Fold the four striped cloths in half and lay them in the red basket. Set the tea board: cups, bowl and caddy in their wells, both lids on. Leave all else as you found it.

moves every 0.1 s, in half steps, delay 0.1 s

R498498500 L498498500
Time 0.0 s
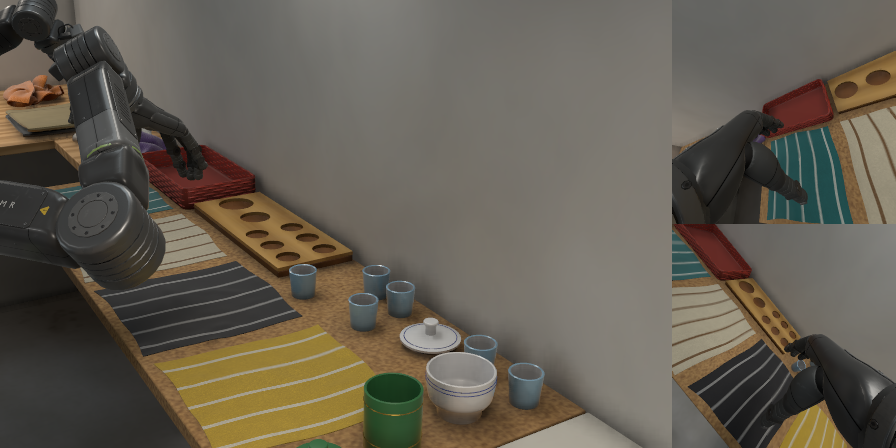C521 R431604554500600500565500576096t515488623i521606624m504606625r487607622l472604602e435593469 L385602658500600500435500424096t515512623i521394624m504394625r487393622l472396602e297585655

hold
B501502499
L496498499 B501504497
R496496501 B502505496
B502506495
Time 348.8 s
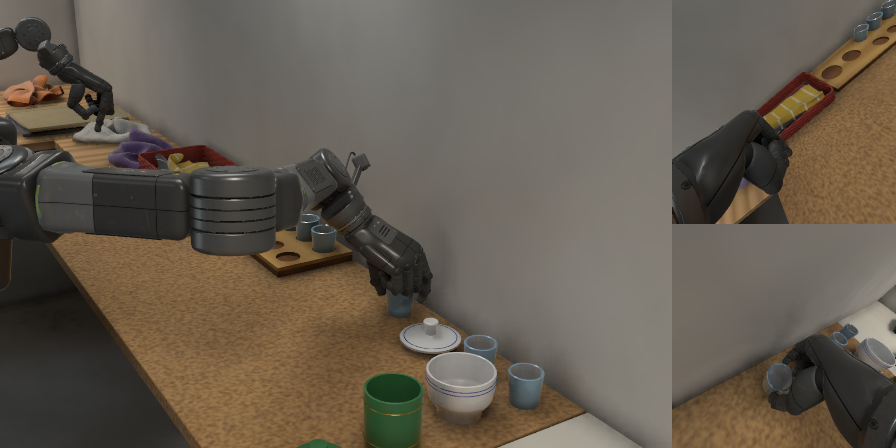C521 R524646544512597523589499455030t515516625i514579626m507544574r490540566l479539559e469585470 L374617689503599490406500467000t521456581i517452625m506457574r490460566l478461560e281588656

Rt500504500i500494500
Rt500504500i500493500
Rt500500499i500497500
Rt500504499i501493499
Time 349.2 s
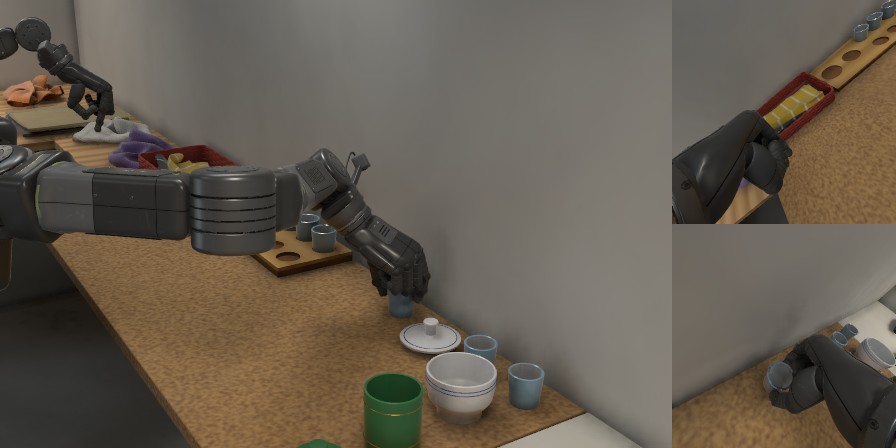C521 R524646544512597523589499455025t515519625i514574626m507544574r490540566l479539559e469585470 L374617689503599490406500467000t521456581i517452625m506457574r490460566l478461560e281588656

Rt501509499i502490498m500500497r500500497l500501498
Rt501512498i502489497l501500497
Rt501513498i501489497m500500497r500500497l501501497
Ri501489498m500500497r500500497l501501498
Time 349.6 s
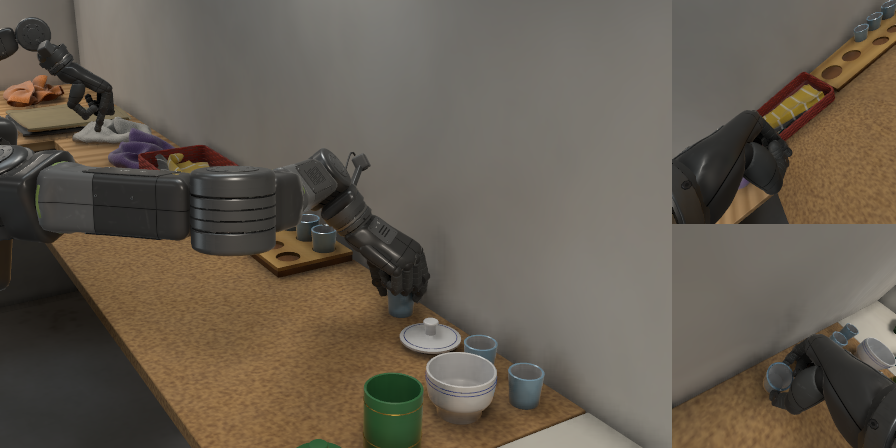C521 R524646544512597523589499455024t515520624i515572625m507544571r490540563l479539556e469585470 L374617689503599490406500467000t521456581i517452625m506457574r490460566l478461560e281588656

Rm500500497r500500497l500500498
Rm500500497r500500497l500500498
Ri501488498m500500497r500500497l500500498
Rt501513498m500500497l500501498
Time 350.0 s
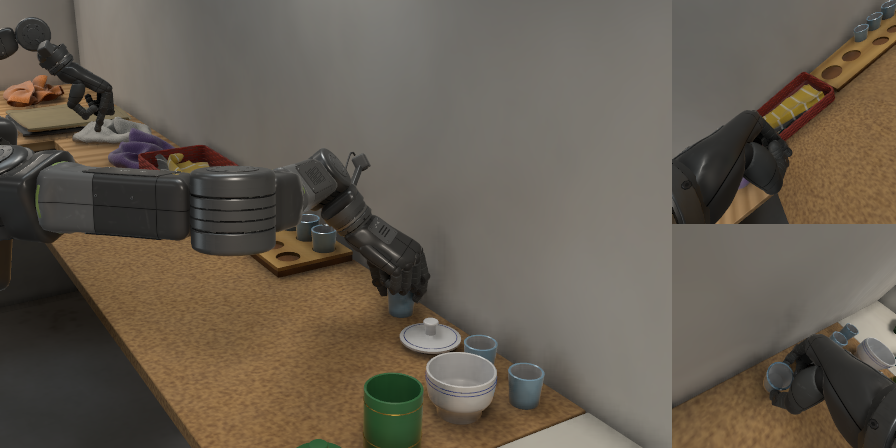C521 R524646544512597523589499455023t515520624i515572626m507544567r490540559l479540554e469585470 L374617689503599490406500467000t521456581i517452625m506457574r490460566l478461560e281588656

R498488498m500500497r500501498l500501498
R498472500502500500500
R490458506i502487497m500501498r500501498l500501499e500484502
R478454516
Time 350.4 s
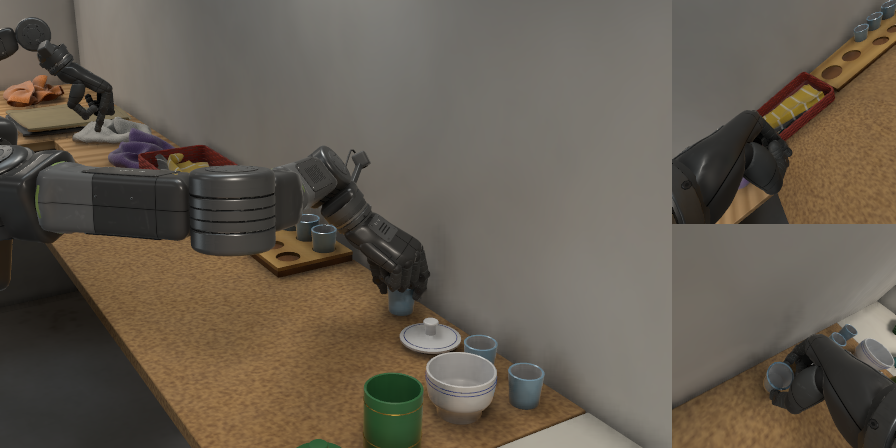C521 R523642544512596523589500455023t515520624i514572626m507544564r490541557l478541552e469584470 L375617689503599490406500467000t521456581i517452625m506457574r490460566l478461560e281588656

R460458530
R443468544t501512498r499502499
R435480553
R435492553
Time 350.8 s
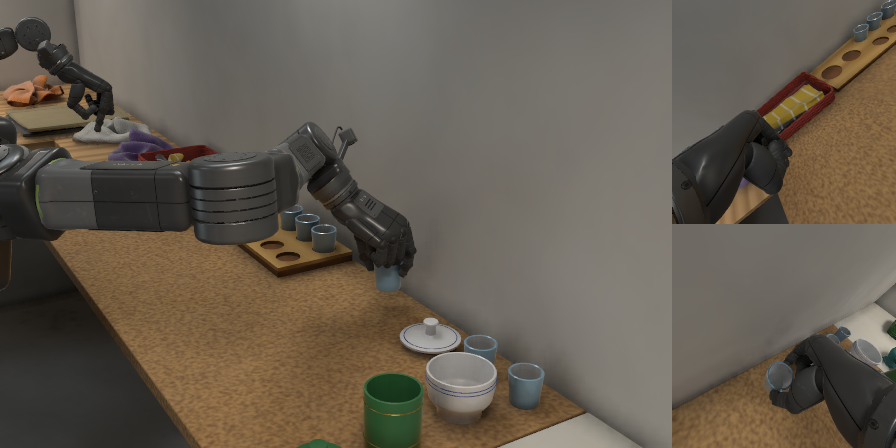C521 R516636550512596524589500455024t515520624i514572625m507545563r490542556l478542551e471581474 L374617689503599490406500467000t521456581i517452625m506457574r490460566l478461560e281588656

R437498551
R437498551500500502500e513480550
R438498549
R437496551
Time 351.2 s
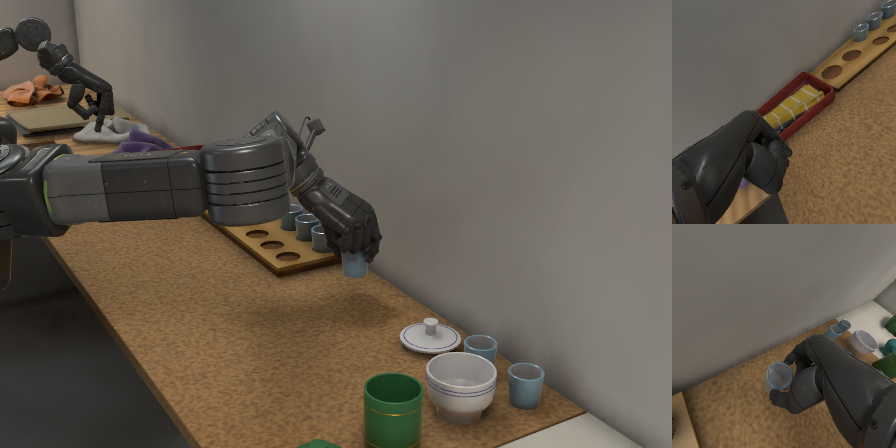C521 R503635561512597523589500455024t515520624i514572625m507545563r490543556l478542551e473578484 L374617689503599490406500467000t521456581i517452625m506457574r490460566l478461560e281588656

R438498549
R439498552
R441500552
R444500557
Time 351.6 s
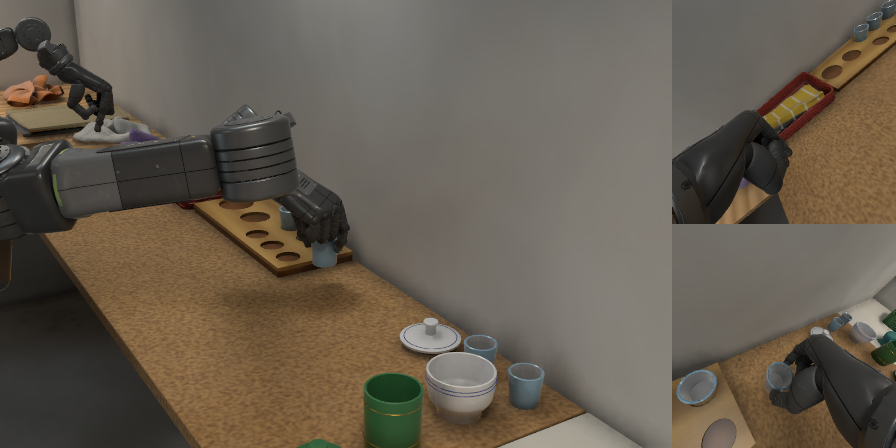C521 R492635571512597523589500455024t515520624i514572625m507545563r490543556l478542551e475576496 L374617689503599490406500467000t521456581i517452625m506457574r490460566l478461560e281588656

R447504560
R453506561e496490581
R461510555
R470512542
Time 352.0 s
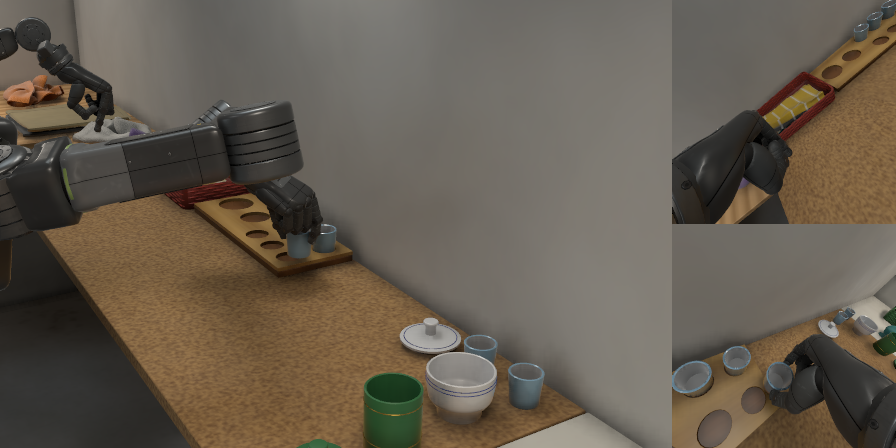C521 R482637583511597523589500455024t515520624i514572625m507545563r490543556l478542551e474575511 L374617689503599490406500467000t521456581i517452625m506457574r490460566l478461560e281588656

R480512524
R492506510
hold
R500498498
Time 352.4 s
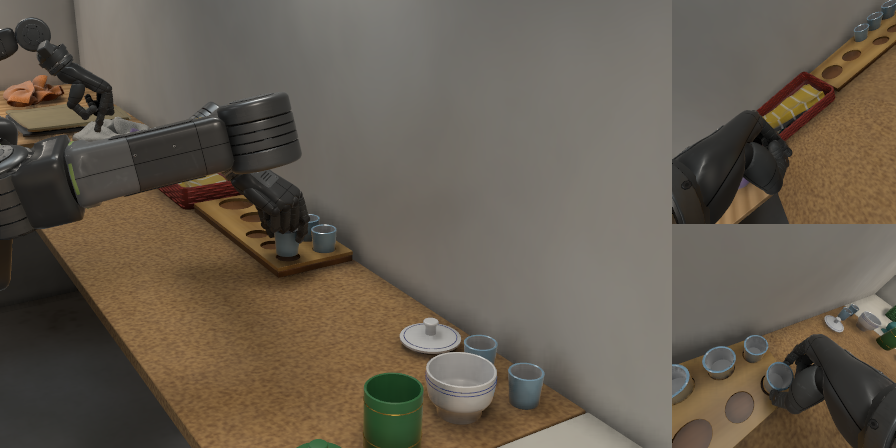C521 R478639588511597523589500455024t515520624i514572625m507545563r490543556l478542551e474575516 L374617689504599490406500467000t521456581i517452625m506457574r490460566l478461560e281588656

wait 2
R501502496
R501508496
R501512496
R501512496
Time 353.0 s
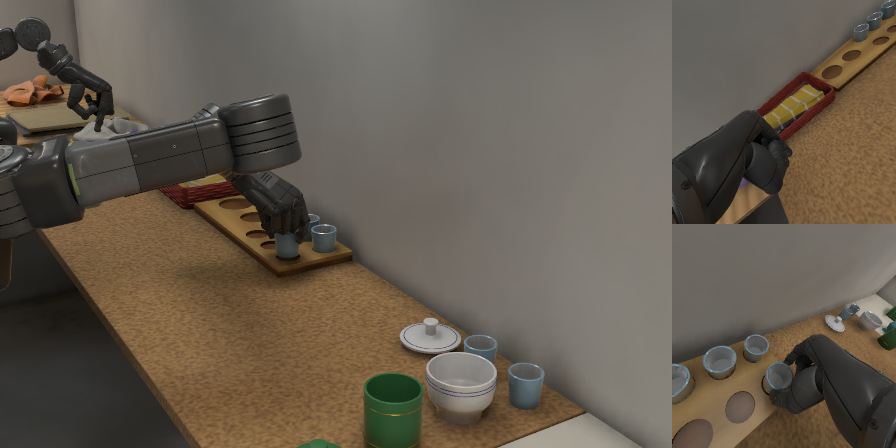C521 R478640588511597523589500455024t515520624i514572625m507545563r490543556l478542551e474576516 L374617689504599490406500467000t521456581i517452625m506457574r490460566l478461560e281588656

R500510498
R498510498
R498510498502500498500
hold
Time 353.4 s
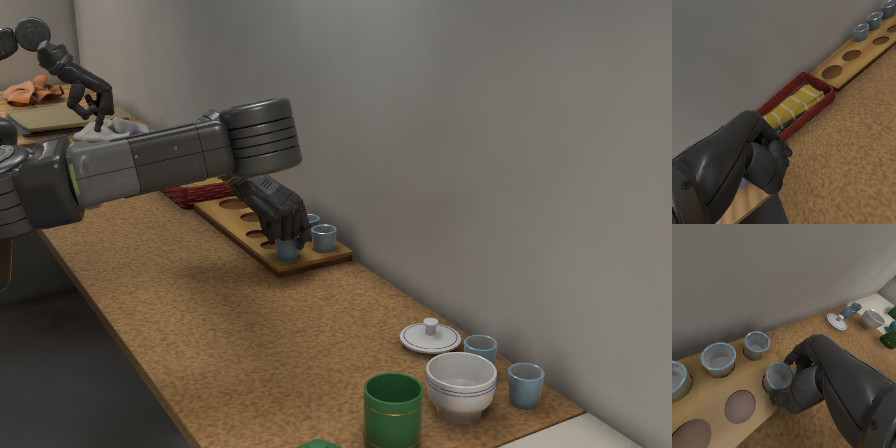C521 R478642588511597523589500455024t515520624i514572625m507545563r490543556l478542551e474577516 L374617689504599490406500467000t521456581i517452625m506457574r490460566l478461560e281588656

R500498498500500500500
hold
R500498498
hold
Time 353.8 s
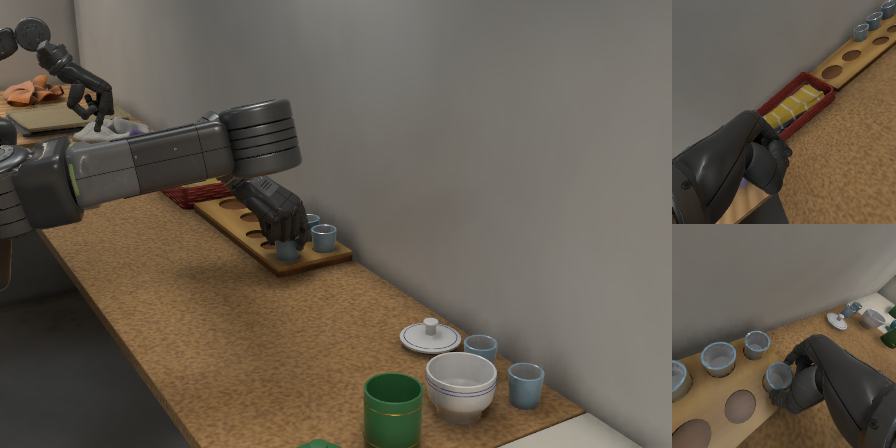C521 R478642588512597523589500455024t515520624i514571625m507545563r490543556l478542551e474577516 L374617689504599490406500467000t521456581i517452625m506457574r490460566l478461560e281588656

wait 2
Rt500509499i502492499
Rt500503500i501498500
Rt500499500i500501500
Rt500499500i499501500
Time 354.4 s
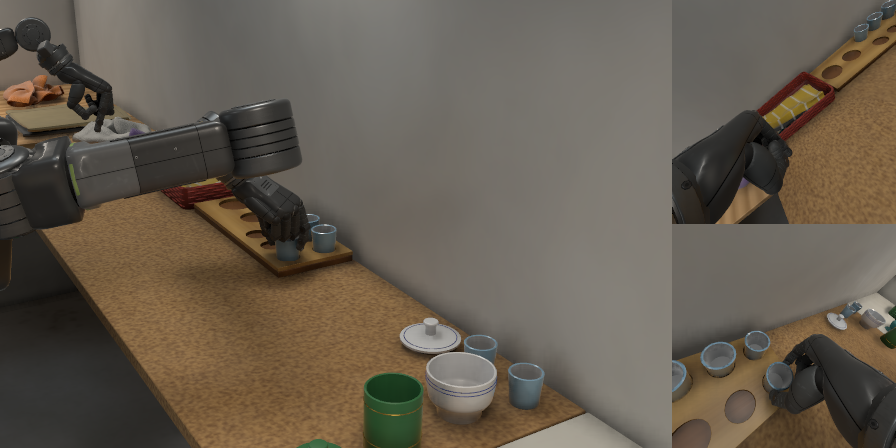C521 R478642588512597523589500455026t515519625i515573626m507545563r490543556l478542551e474577516 L374617689504599490406500467000t521456581i517452625m506457574r490460566l478461560e281588656

Rt500498500i499501500
Rt500498500i500502500
Rt500494500i500506500m500499502r500499502l500499501
Ri501507500m500499506r500499504
Rl501498505
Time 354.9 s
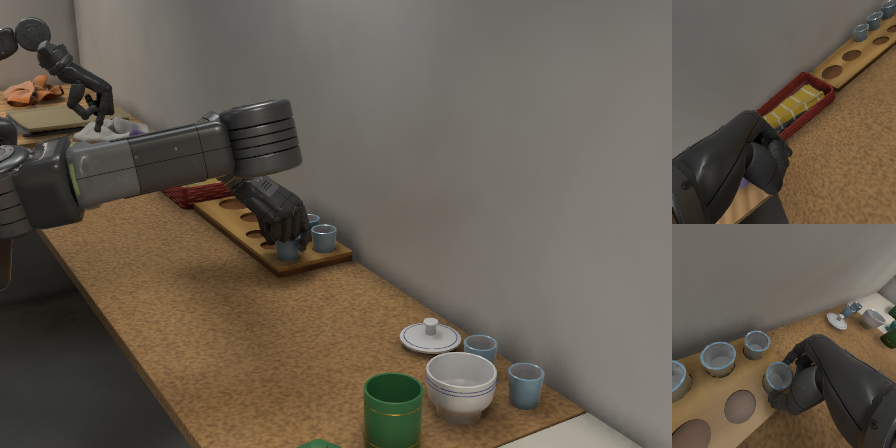C521 R478642587512597523589500455033t515513625i515579626m507544566r490542558l478541552e474577516 L374617689504599490406500467000t521456581i517452625m506457574r490460566l478461560e281588656

Rt500499500m500500506r500499506l500500504
Rm500500506l500499503
Rr500499505l500500502
Rr500500502
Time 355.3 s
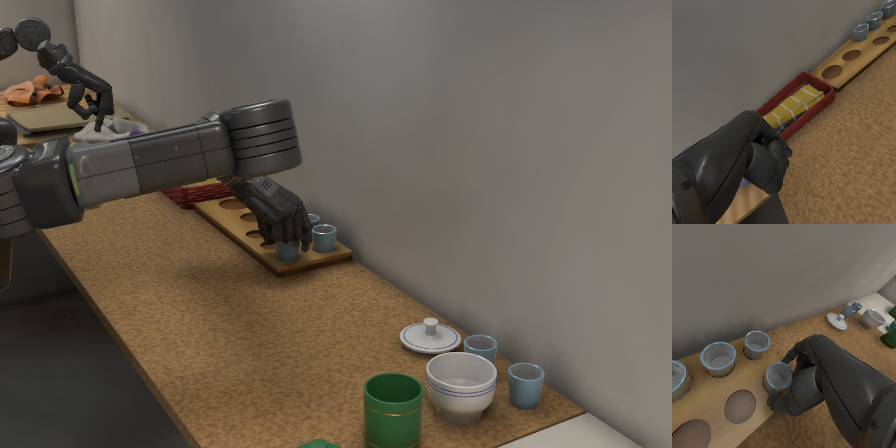C521 R478642588512597523589500455036t515512625i515581626m507544573r490540564l478539557e474577516 L374617689504599490406500467000t521456581i517452625m506457574r490460566l478461560e281588656

Rr500500502l501500502
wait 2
R500478498t500499500i500502500l500500501
R501458496
R508444481
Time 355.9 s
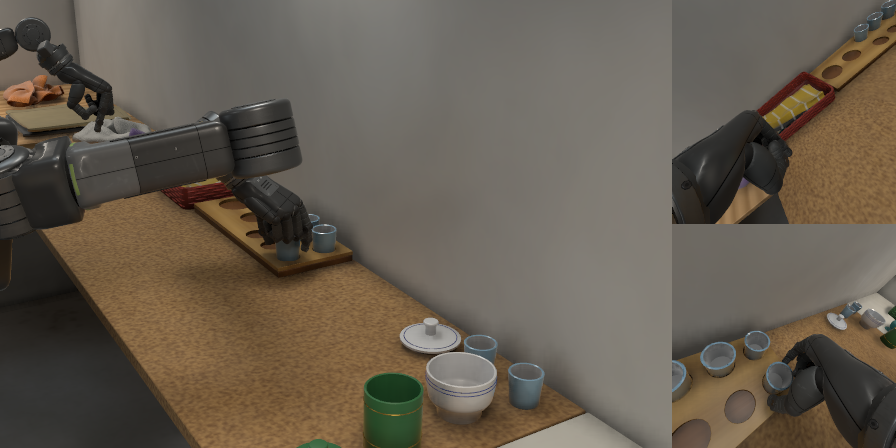C521 R478640588512597523589500455036t515512625i515582626m507544574r490540566l478539559e474576515 L374617689504599490406500467000t521456581i517452625m506457574r490460566l478461560e281588656

R519448463
R535460446
R547480437
R554492432498500502500
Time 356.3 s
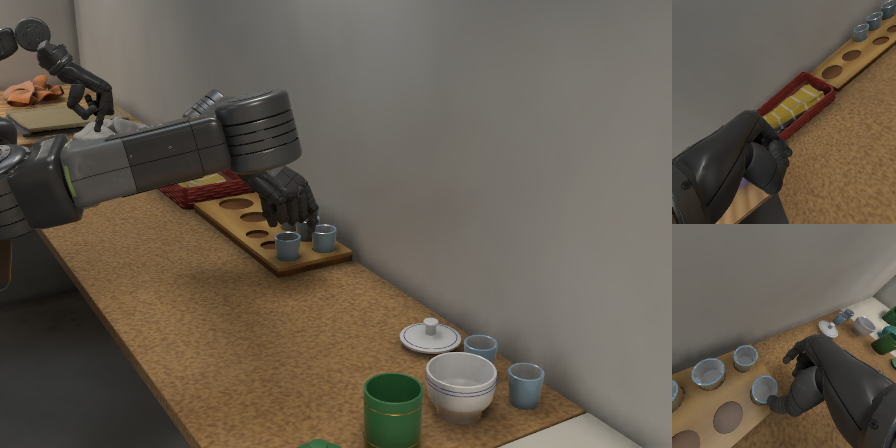C521 R483631581512596523589500455037t515511625i515583626m507544574r490540566l478539559e475574504 L374617689504599490406500467000t521456581i517452625m506457574r490460566l478461560e281588656

R557496431
R559494431498500502500
R561496432498500502500
R561496432496500501500e489508430
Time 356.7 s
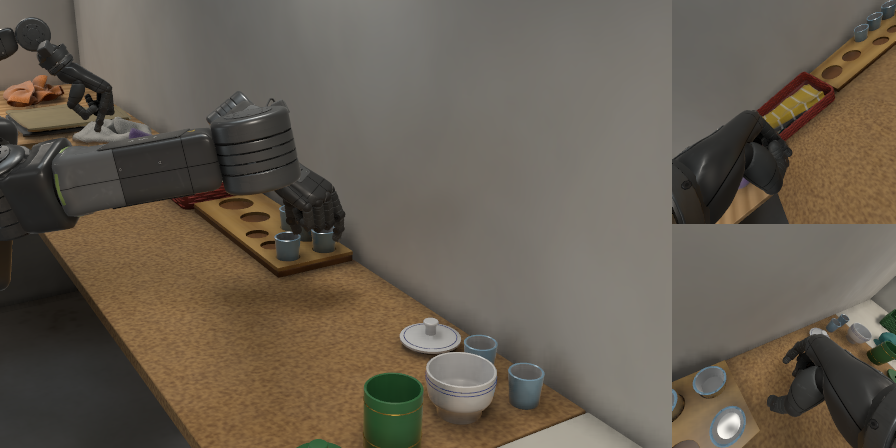C521 R496631566510597522589501455037t515511625i515583626m507544574r490540566l478539559e474576488 L374617689504599490406500467000t521456581i517452625m506457574r490460566l478461560e281588656

R563498430
R563496430496500501500
R561498430
R561498432
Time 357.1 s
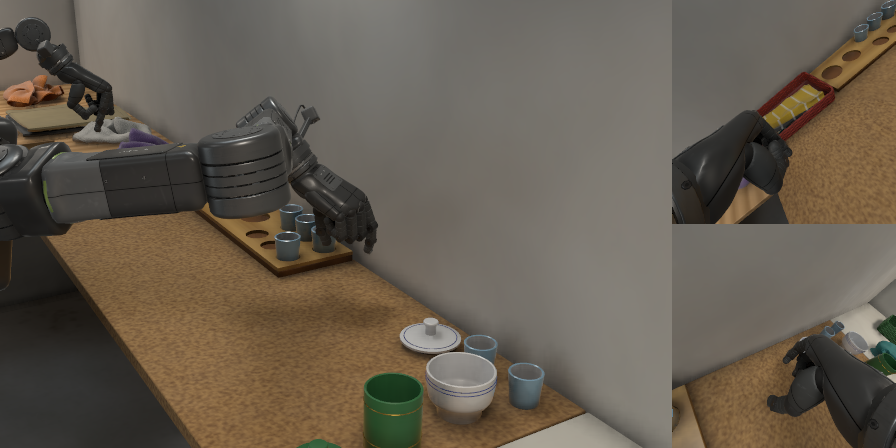C521 R508631552509598519589500455037t515511625i515583626m507544574r490540566l478539559e471579476 L374617689504599490406500467000t521456581i517452625m506457574r490460566l478461560e281588656

R557498431
R555498428
R554498426
R552498424
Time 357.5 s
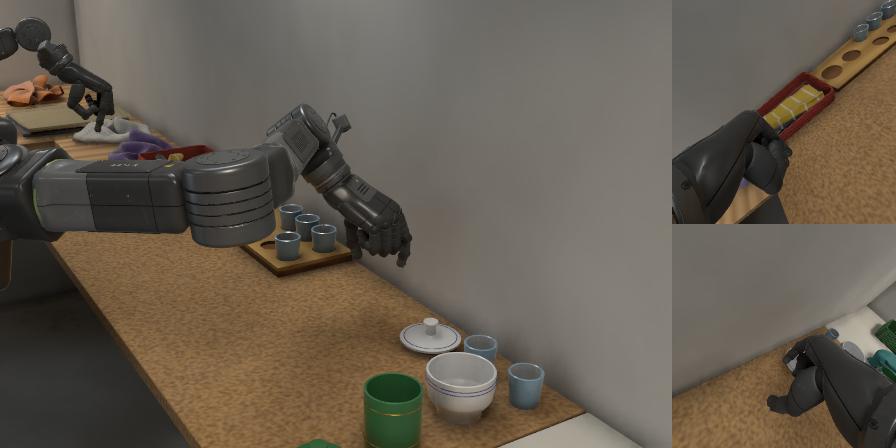C521 R518631541509598519589500455037t515511625i515583626m507544574r490540566l478539559e467583465 L374617689504599490406500467000t521456581i517452625m506457574r490460566l478461560e281588656

R551498419
R549500419
R547502420
R547502420
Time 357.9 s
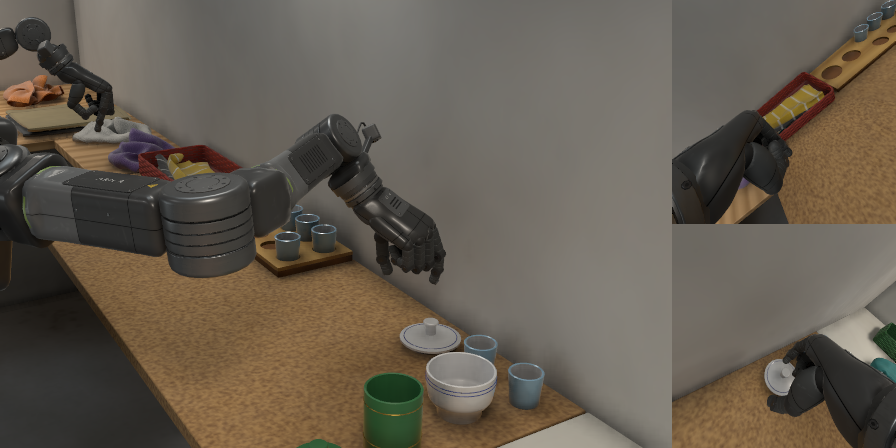C521 R529631524509598519589500455037t515511625i515583626m507544574r490540566l478539559e462587457 L374617689504599490406500467000t521456581i517452625m506457574r490460566l478461560e281588656

R546502422
R548504425
R547506429
R548510433
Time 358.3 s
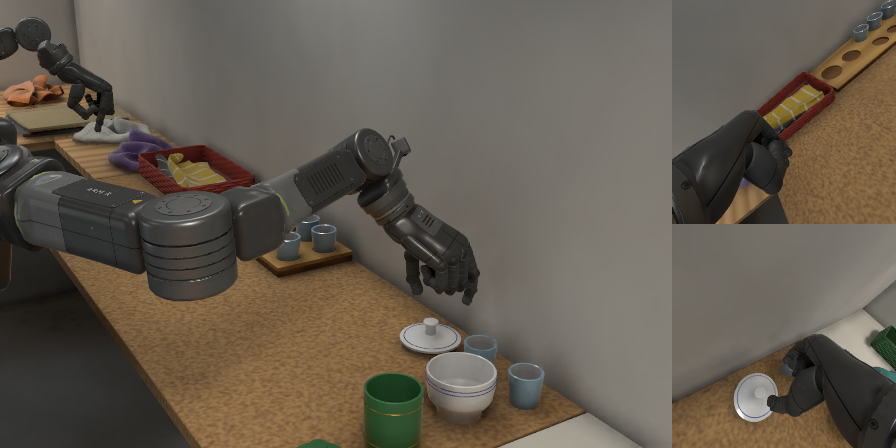C521 R538632511509598519590501455037t515511625i515583626m507544574r490540566l478539559e459590452 L375617689503599490406500467000t521456581i517452625m506457574r490460566l478461560e281588656

R546514441
R539522455
R527526469
R514518485
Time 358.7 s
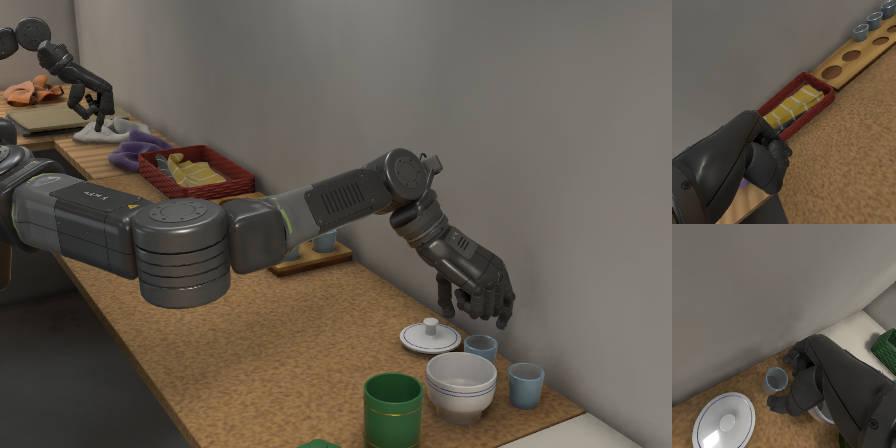C521 R547636500509598519589501455037t515511625i515583626m507544574r490540566l478539559e458590451 L375617689503599490406500467000t521456581i517452625m506457574r490460566l478461560e281588656

hold
hold
hold
hold
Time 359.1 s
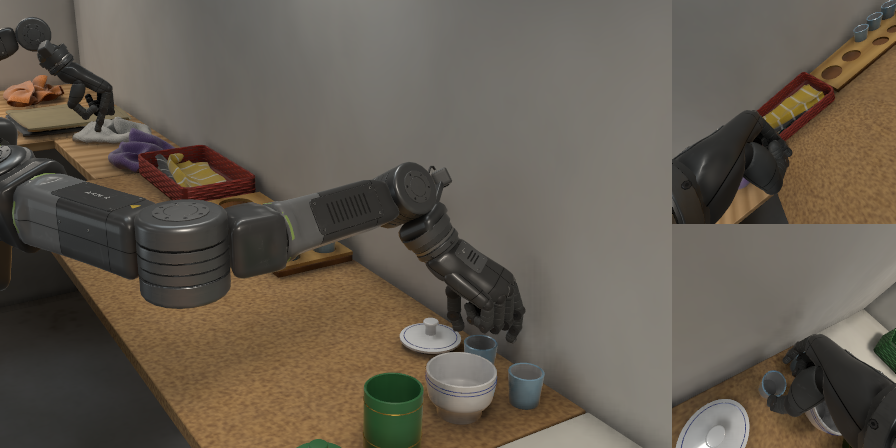C521 R548638499509598519589500455037t515511625i515583626m507544574r490540566l478539559e458590451 L375617689503599490406500467000t521456581i517452625m506457574r490460566l478461560e281588656

hold
R498496502
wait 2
R496512499
R494526501498500500500
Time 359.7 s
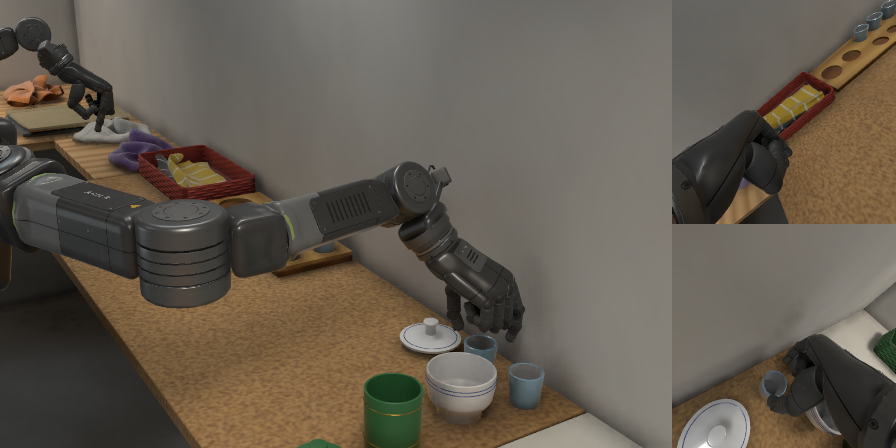C521 R548638499510598519589500455037t515511625i515583626m507544574r490540566l478539559e458590451 L375617689503599490406500467000t521456581i517452625m506457574r490460566l478461560e281588656

R494538501
R496534501
R496520499
R496506499
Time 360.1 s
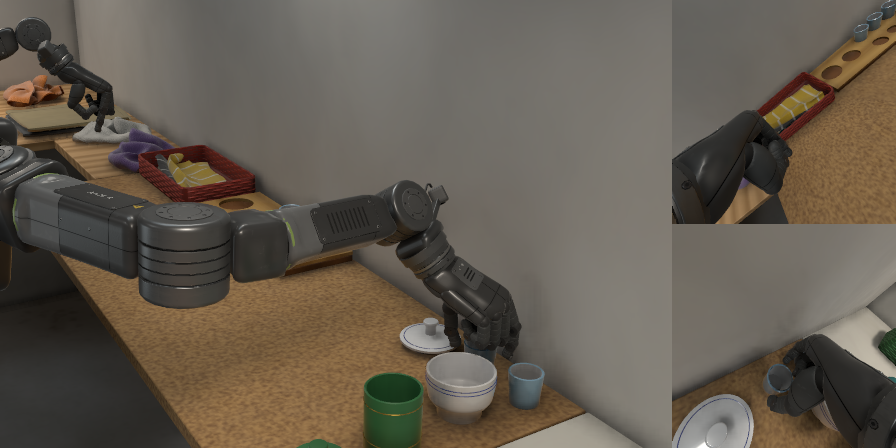C521 R547645499509598518589500455037t515511625i515583626m507544574r490540566l478539559e458591452 L375617689503599490406500467000t521456581i517452625m506457574r490460566l478461560e281588656

hold
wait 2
Rt500505500i500496500
hold
Ri500495500
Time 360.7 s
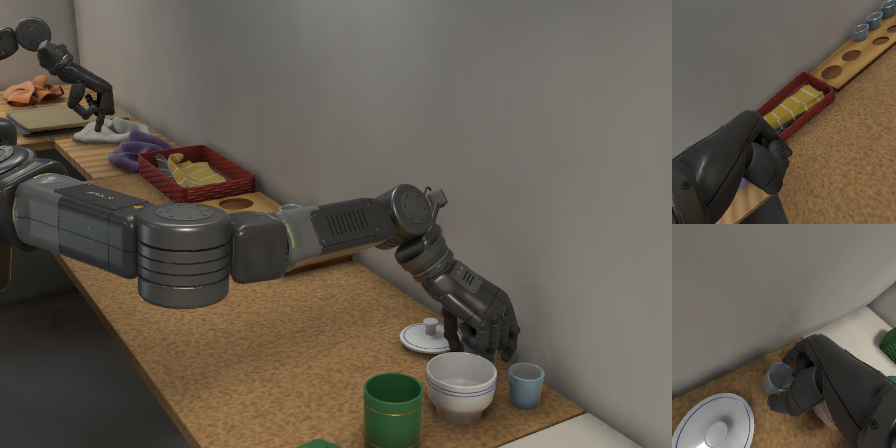C521 R547646499509598518589500455032t515515625i515579626m507544574r490540566l478539559e458591451 L375617689503599490406500467000t521456581i517452625m506457574r490460566l478461560e281588656

Rt500504500i500495500
Rt500504500i500494500
Rt500504500i500494500
Rt500504500i500494500
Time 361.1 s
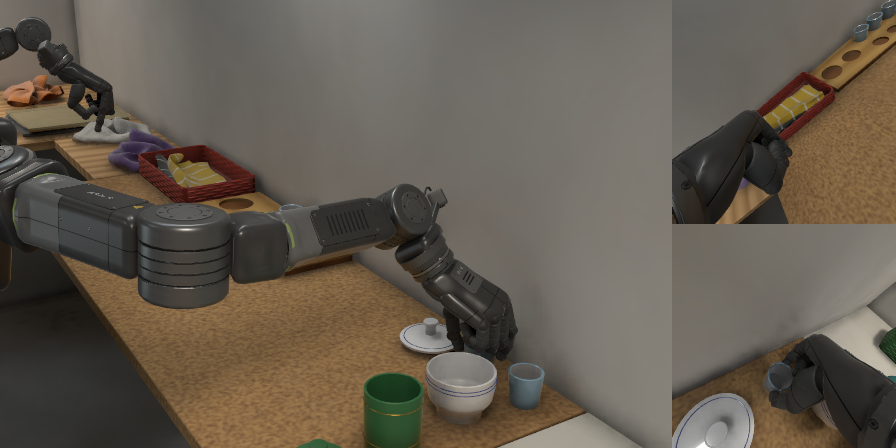C521 R547645499510598518589500455026t515518625i515574626m507544574r490540566l478539559e458591451 L375617689503599490406500467000t521456581i517452625m506457574r490460566l478461560e281588656

Rt500502499i500497499
Rt500507498i500493498m500500499r500500498l501500499
Rt500512498i501489498m500500497r500500497l501500497
Rt501512498
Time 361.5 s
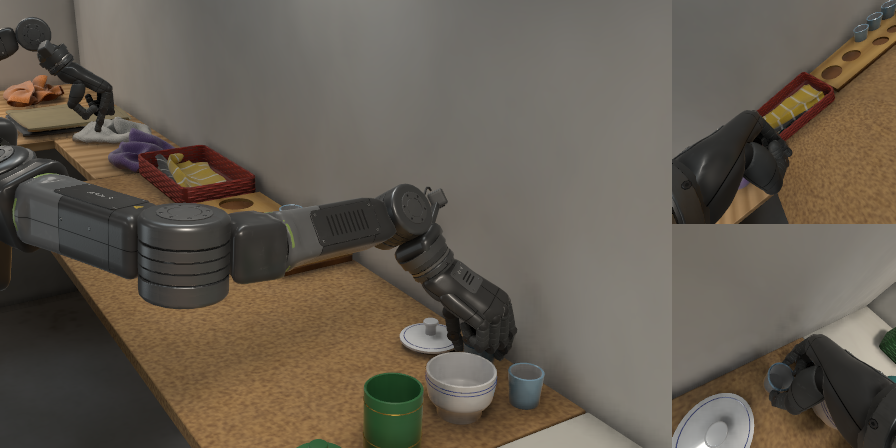C521 R547646499510598518589500455024t515520624i515572625m507544572r490540564l479539557e458591451 L375617689503599490406500467000t521456581i517452625m506457574r490460566l478461560e281588656

Rt501512498i502489498m500500497r500500497l501500497
Ri502488497m500500497r500500497
Rm500500497l500500498
Rm500500497r500500497l500500498
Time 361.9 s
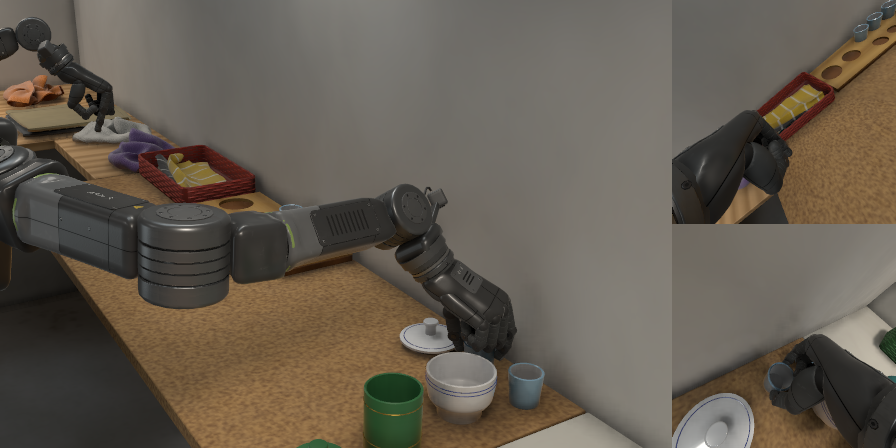C521 R547646499510598518589500455023t515520624i515572625m507544568r490540561l479540555e458591451 L375617689503599490406500467000t521456581i517452625m506457574r490460566l478461560e281588656

R498494500
R500480500i501489498m500500497r500501497l500501498
R500464500
R494448507m500500497r500501498l500501498
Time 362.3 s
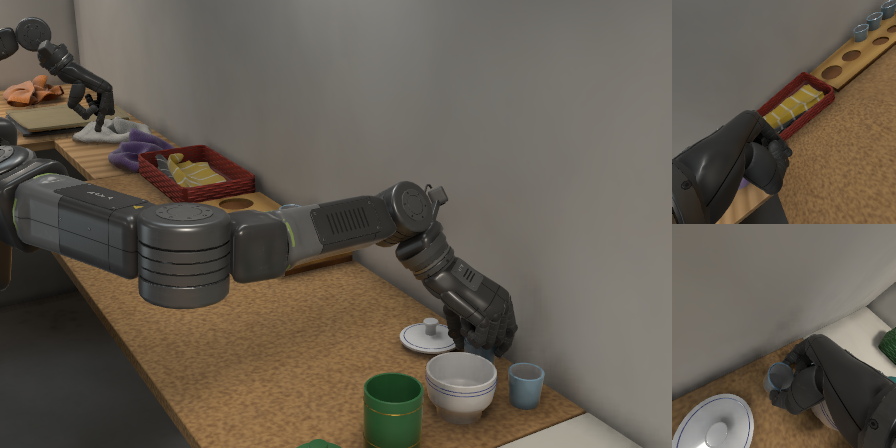C521 R547643499510598518589500455023t515520624i515572625m507544565r490541558l478540552e458591451 L375617689503599490406500467000t521456581i517452625m506457574r490460566l478461560e281588656

R486444515500502502500
R469446536
R456458551500500500500m500501499r500501499l500501499
R447468560
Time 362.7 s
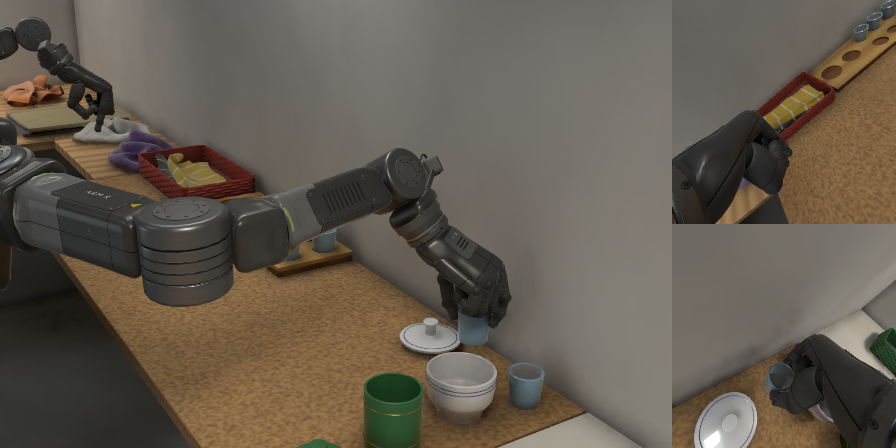C521 R541633507509598518589500455024t515520624i515572625m507545563r490542556l478541551e459590452 L375617689503599490406500467000t521456581i517452625m506457574r490460566l478461560e281588656

R448480558
R448486556r499501499
R448490556
R448488556
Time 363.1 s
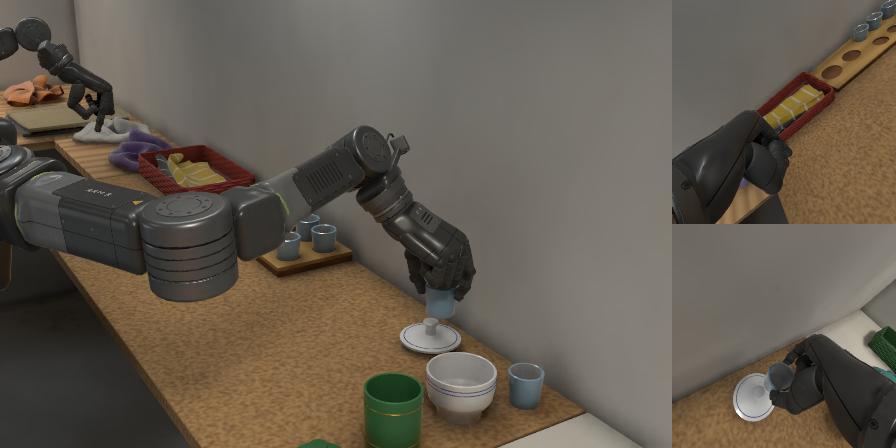C521 R531630518510598518589500455024t515520624i515572625m507545563r490543556l478542550e460589454 L375617689503599490406500467000t521456581i517452625m506457574r490460566l478461560e281588656

R446490558
R446492558
R446492559e519486525
R446492559e520480531
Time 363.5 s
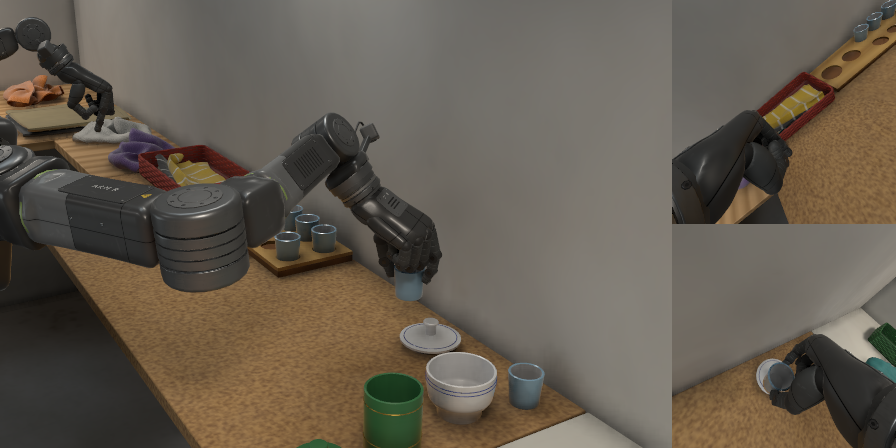C521 R522629528510598518589500455024t515520624i515572625m507545563r490543556l478542550e463588458 L375617689503599490406500467000t521456581i517452625m506457574r490460566l478461560e281588656

R446492559
R446494559
R447494560
R447494560
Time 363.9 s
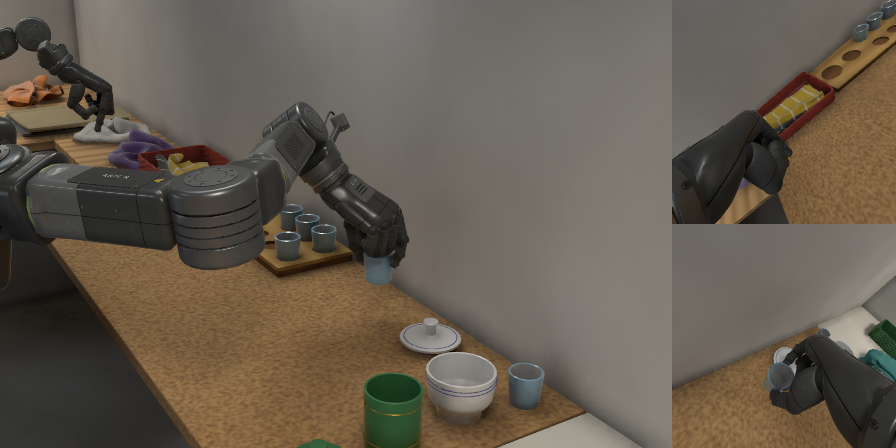C521 R512628540510598518589500455024t515520624i515572625m507545563r490543556l478542550e467584465 L374617689503599490406500467000t521456581i517452625m506457574r490460566l478461560e281588656

R449496560
R449496560
R450496558e520480558
R451496561e518476557
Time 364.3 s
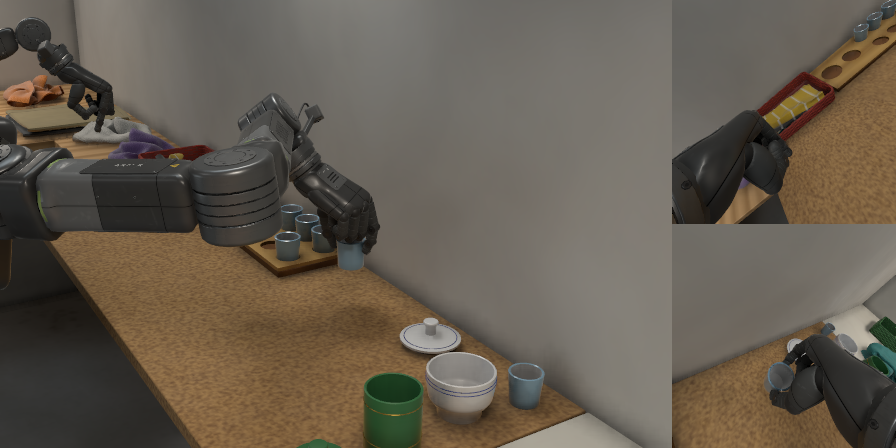C521 R501628553510598518589500455024t515520624i515572625m507545563r490543556l478542550e471581476 L374617689503599490406500467000t521456581i517452625m506457574r490460566l478461560e281588656

R451496561
R453496563
R453496561
R455496564
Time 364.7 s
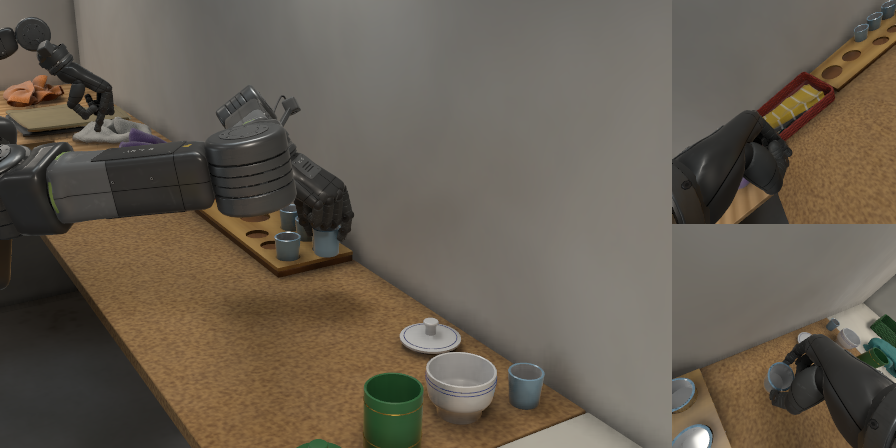C521 R493628564510598518589500455024t515520624i515572625m507545563r490543556l478542550e474578489 L374617689503599490406500467000t521456581i517452625m506457574r490460566l478461560e281588656

R455496562
R455498564
R455498564e497474577
R456498566e493468578
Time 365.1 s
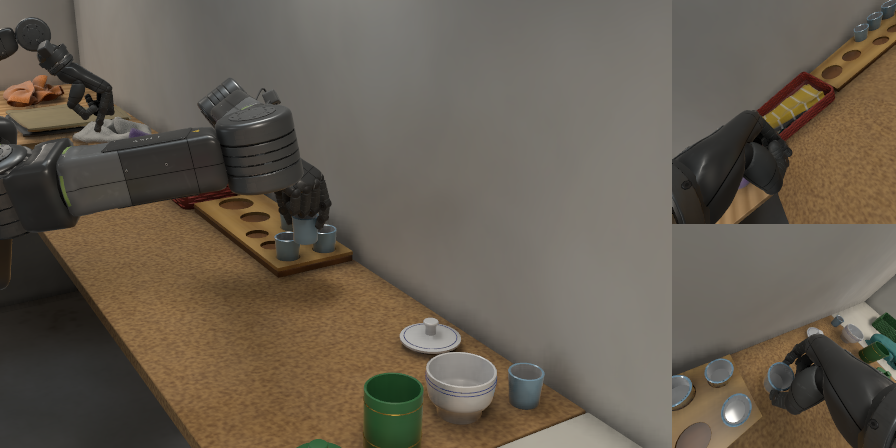C521 R484628577509598518589500455024t515520624i515572625m507545563r490543556l478542550e475575503 L374617689503599490406500467000t521456581i517452625m506457574r490460566l478461560e281588655

R458496566502500500500e487460577
R459500564e482466580
R462498567e480476578
R463502565e481490576
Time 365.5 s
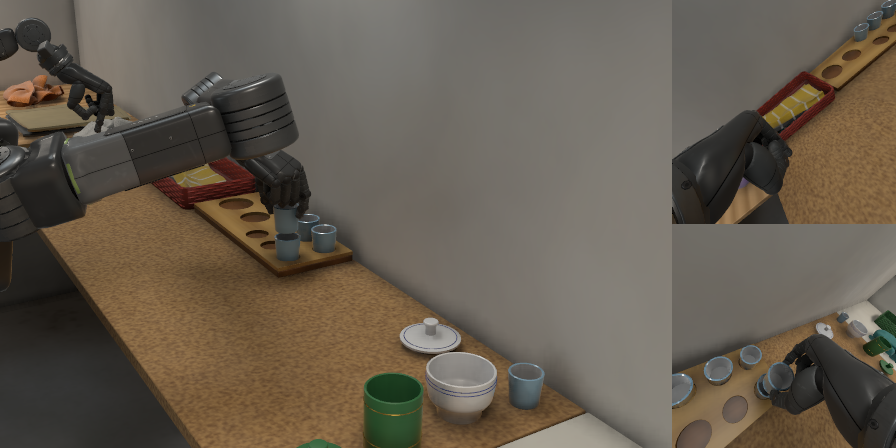C521 R477627591509598518589500455024t515520624i515572625m507545563r490543556l478542550e472568519 L374617689504599490406500467000t521456581i517452625m506457574r490460566l478461560e281588656

R465510562e477492577
R474526550e478492563
R482542535e483500547
R491550514
